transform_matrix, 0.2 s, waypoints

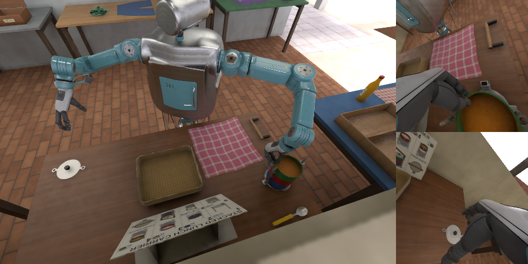R 440 -380 1076, 0 0 -100, 100 0 0, 96, tips 15 -12 123, 21 106 124, 4 106 125. L 343 533 941, 16 38 -91, 36 84 41, 1, tips 16 -37 125, 22 -54 126, 4 -53 125. Base. Camera 826 274 1664, -60 -14 -79, -25 97 1
right matrix: -0.004 1.000 0.002 0.440 1.000 0.004 -0.005 -0.380 -0.005 0.002 -1.000 1.076; gripper: 0.096; thumb: 0.015 -0.012 0.123; index: 0.021 0.106 0.124; middle: 0.004 0.106 0.125
left matrix: -0.920 0.357 0.163 0.343 0.392 0.838 0.379 0.533 -0.002 0.413 -0.911 0.941; gripper: 0.001; thumb: 0.016 -0.037 0.125; index: 0.022 -0.054 0.126; middle: 0.004 -0.053 0.125
base: 0.000 0.000 0.000

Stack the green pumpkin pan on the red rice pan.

left matrix: -0.920 0.357 0.164 0.343 0.393 0.837 0.382 0.533 -0.001 0.416 -0.910 0.943; gripper: 0.004; thumb: 0.016 -0.036 0.125; index: 0.022 -0.056 0.126; middle: 0.004 -0.056 0.125
